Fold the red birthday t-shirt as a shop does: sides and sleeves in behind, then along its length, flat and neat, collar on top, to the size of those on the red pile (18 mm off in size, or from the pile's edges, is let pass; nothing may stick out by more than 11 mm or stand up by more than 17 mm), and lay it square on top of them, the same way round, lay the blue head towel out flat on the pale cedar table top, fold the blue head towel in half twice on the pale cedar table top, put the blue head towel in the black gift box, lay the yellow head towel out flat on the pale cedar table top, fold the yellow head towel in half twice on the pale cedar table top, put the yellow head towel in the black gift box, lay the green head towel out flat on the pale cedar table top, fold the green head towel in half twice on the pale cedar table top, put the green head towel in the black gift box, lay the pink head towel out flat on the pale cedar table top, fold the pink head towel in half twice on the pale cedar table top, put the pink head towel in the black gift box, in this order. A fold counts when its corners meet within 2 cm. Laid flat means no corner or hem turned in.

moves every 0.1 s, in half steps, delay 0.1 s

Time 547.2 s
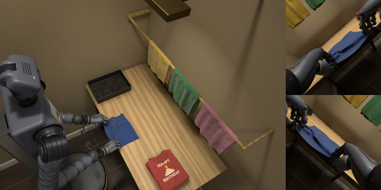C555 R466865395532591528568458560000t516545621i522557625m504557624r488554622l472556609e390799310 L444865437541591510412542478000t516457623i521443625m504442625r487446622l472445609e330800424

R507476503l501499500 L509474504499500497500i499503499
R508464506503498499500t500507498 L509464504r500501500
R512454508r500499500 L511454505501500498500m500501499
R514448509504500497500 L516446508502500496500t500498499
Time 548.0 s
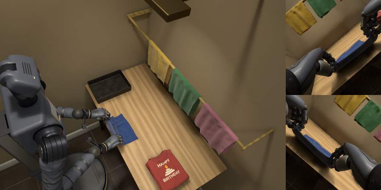C555 R472848398535588532565452559000t516545621i521557625m504556624r488553622l473555609e398798302 L450847440547588511415548479000t515457622i520444625m504443624r487447622l472445609e328799434

R524444511509500491500e519500491 L523444513502500490500e508500521
R524444511508500493500e524502491 L523444513503500488500e510502522
R523444513508500493500m501498499e522502495 L523444513503500488500
R523444513506500492500i499490497 L523444513503500488500
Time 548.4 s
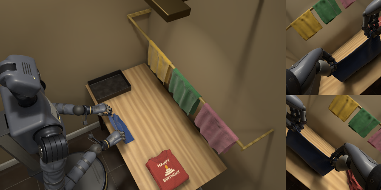C555 R477834401541583538562444555000t516545622i521557625m504556624r488552622l473554609e403798300 L456834443554583513420556480000t515457622i520444625m504443624r487447622l472445609e330800439

R522444510506500492500 L521444512502500490500
R520444509508500493500 L519444511502500490500
R520442509509500491500r500499500l500499500 L520444509501500487500
R518444508509500491500t501509496 L517442510501500487500
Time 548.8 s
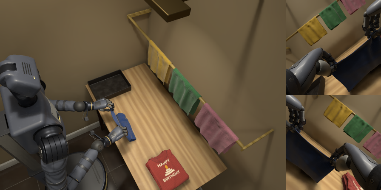C555 R482821404546578542558438552000t516545622i521556625m505556624r488552622l473554609e408799300 L460821446561578515425563481000t515457622i520444625m504443624r487447622l472445609e333800442

R516444508510500489500 L515442509504500486500
R516442508510500487500 L514442509505500485500
R515442507510500487500 L515442507503500484500
R515440507510500487500 L515442507503500484500
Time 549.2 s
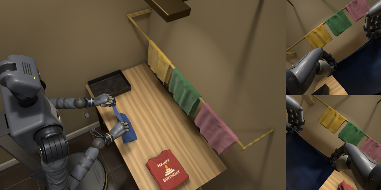C555 R486809406552571547553429547000t515544622i521556625m505556624r488551622l473553609e409799301 L464809447569571517431571483000t515457622i520444625m504443624r487447622l472445609e334801443

R515440507512500488500 L514440509504500482500
R515442507512500488500 L514442509504500482500e513504501
R511442505512500488500 L510442507505500485500
R508440506511500485500e504504511 L508440506505500485500
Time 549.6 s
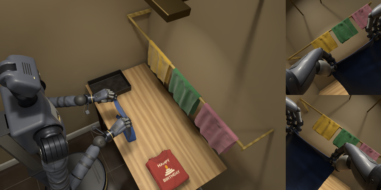C555 R489798407557563553547422542000t515545622i521556625m505556624r488551622l473553609e410800303 L467797449576562518440578485000t515457622i520444625m504443624r487447622l472445609e336801443

R505440504511500485500e499504511 L505440504504500482500
R502442501513500486500e493504515 L502442501505500480500
R501442498514500484500 L498442499505500480500
R499440497515500483500 L498440499506500478500
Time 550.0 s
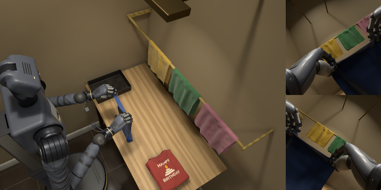C555 R490784408563552558538414534000t515545622i521556625m505556624r488551622l473553609e410801305 L468784450584551520450586488000t515457622i520444625m504443624r487447622l472445609e338802442

R496442498515500483500 L497442501505498476500
R496442498517500483500 L496442498505500476500
R495442496517500482500 L495442497507500477500
R495442497517500482500 L493442497507500477500
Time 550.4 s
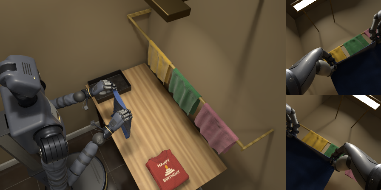C555 R489769407569534563525406523000t515545622i521556625m505556624r488551622l473553609e403802313 L467769449592533522468594492000t515457622i520444625m504443624r487447622l472445609e341803431

R493446497515500483500 L493448497506500478500
R493452497513500486500 L493454497504500482500
R495464497510500489500 L495464497502500486500
R497476496508500493500 L495474497502500490500
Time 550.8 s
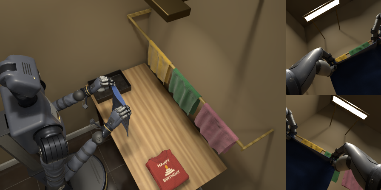C555 R488760407572521566516402514000t515545622i521556625m505556624r488551622l473553609e398803319 L466759449595521523480598495000t515457622i520444625m504443624r487447622l472445609e343804424

R497486496504500495500 L496486498501500494500
R498494499
L500498500
hold
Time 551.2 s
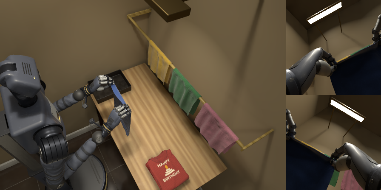C555 R488757407573518566513402512000t515545622i521556625m505556624r488551622l473553609e397803321 L466757449596517523484599495000t515457622i520444625m504443624r487447622l472445609e345804421

hold
hold
hold
hold
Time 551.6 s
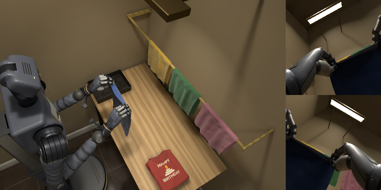C555 R488757407573518566513402512000t515545622i521556625m505556624r488551622l473553609e397803321 L466757449596517523484599495000t515457622i520444625m504443624r487447622l472445609e345804421

hold
hold
hold
hold
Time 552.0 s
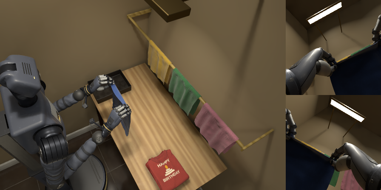C555 R488757407573518566513402512000t515545622i521556625m505556624r488551622l473553609e397803321 L466757449596517523484599495000t515457622i520444625m504443624r487447622l472445609e345804421

hold
hold
hold
hold
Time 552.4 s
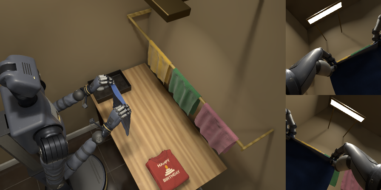C555 R488757407573518566513402512000t515545622i521556625m505556624r488551622l473553609e397803321 L466757449596517523484599495000t515457622i520444625m504443624r487447622l472445609e345804421

hold
hold
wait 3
Re502500496
Re504500495
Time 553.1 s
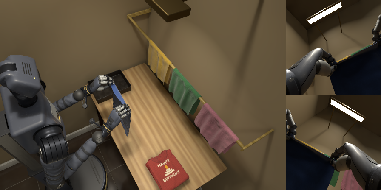C555 R488757407573518566513402512000t515545622i521556625m505556624r488551622l473553609e397803321 L466757449596517523484599495000t515457622i520444625m504443624r487447622l472445609e345804421

hold
Re502500496
hold
Re504500497
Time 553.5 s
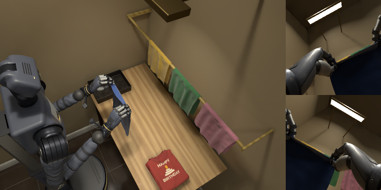C555 R488757407573518566513402512000t515545622i521556625m505556624r488551622l473553609e398803321 L466757449596517523484599495000t515457622i520444625m504443624r487447622l472445609e345804421

Re504500495
hold
Re504500497 L500500500
Re504500495
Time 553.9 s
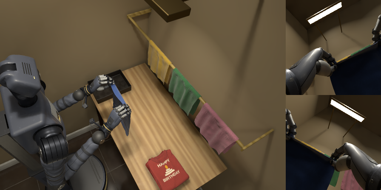C555 R488757407573518566513402512000t515545622i521556625m505556624r488551622l473553609e398803320 L466757449596517523484599495000t515457622i520444625m504443624r487447622l472445609e345804421

hold
Re504500495
hold
Re505500494
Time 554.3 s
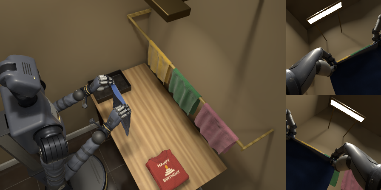C555 R488757407573518566513402512000t515545622i521556625m505556624r488551622l473553609e399803319 L466757449596517523484599495000t515457622i520444625m504443624r487447622l472445609e345804421

hold
Re509500491
Re513500486
Re517500482
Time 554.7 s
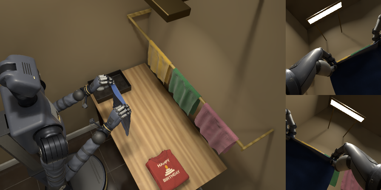C555 R488757407573518566513402512000t515545622i521556625m505556624r488551622l473553609e400803318 L466757449596517523484599495000t515457622i520444625m504443624r487447622l472445609e345803421

R495500502 L495500502
R489500506501500498500 L489500504501500498500
R478498510502502496500 L479500508
R473498511504500497500 L470500512502500496500
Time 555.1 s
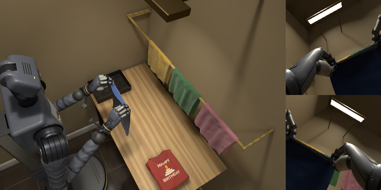C555 R487757407573517566513402511000t515545622i521556625m505556624r488551622l473553609e403803315 L465757449596517523484599495000t515457622i520444625m504443624r487447622l472445609e344803420

R466500515504500497500 L464498516503500495500
R460500519504500495500 L462500520503500495500
R461500522504500495500e524498482 L462500520503500495500
R466500522504500495500 L465500519501500494500
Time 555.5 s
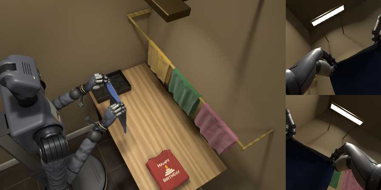C555 R478757411574513566510401508000t515545622i521556625m505556624r488551622l473553609e406802310 L456757453596513523487599497000t515457622i520444625m504443624r487447622l472445609e336801416

R470502521504500495500 L468500521501498494500
R470502521504500495500 L473502520501498494500
R475500521503500493500 L475502521503500495500
R476500522503500493500 L478502523503500495500
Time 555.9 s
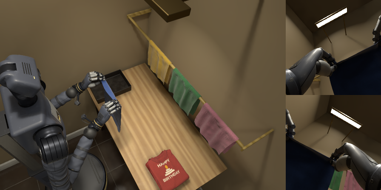C555 R473757415574509566507400506000t515545622i521556625m505556624r488551622l473553609e408802310 L451756456597509524492600498000t515457622i520444625m504443624r487447622l472445609e334799413

R480502524504500495500 L481502522501500494500
R485502524504500497500 L485502522501500494500
R488506521 L487506523
R490514522 L490514522499500502500
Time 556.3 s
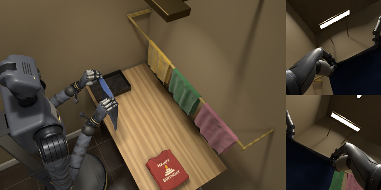C555 R468757420575504566503400503000t515545622i521556625m505556624r488551622l473553609e410803314 L446757462597504524496600499000t515457622i520444625m504443624r487447622l472445609e333799413

R493522521498500504500 L493522521
R496526518 L496526518498498504500
R499522513497500501500 L499522513
R500516509497500501500 L501516507501500503500
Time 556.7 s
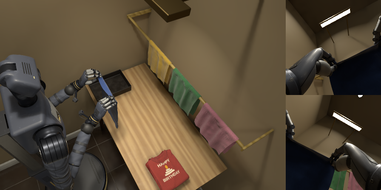C555 R466762424575506566504400503000t515545622i521556625m505556624r488551622l473553609e410804316 L444762466597506525494600498000t515457622i520444625m504443624r487447622l472445609e332799414

R500510504 L500508504
hold
L499502502
hold
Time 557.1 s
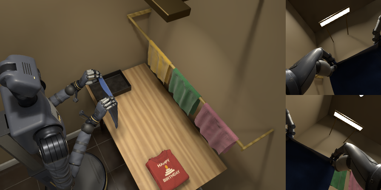C555 R467764425575507566505400504000t515545622i521556625m505556624r488551622l473553609e409804317 L444763467597507524493600499000t515457622i520444625m504443624r487447622l472445609e332799414

hold
hold
R502500501
R505502503499498502500 L505502503498500504500
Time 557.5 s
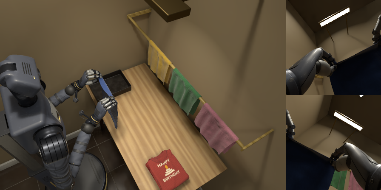C555 R466763425575507566505400504000t515545622i521556625m505556624r488551622l473553609e409804317 L445763467597507524493600499000t515457622i520444625m504443624r487447622l472445609e332799414

R511506505496498505500 L511508505497500505500
R518512508494500508500 L518512508498500508500
R524518511491500509500 L524518511497500512500
R528522515490500511500e485502522 L528522515495500515500
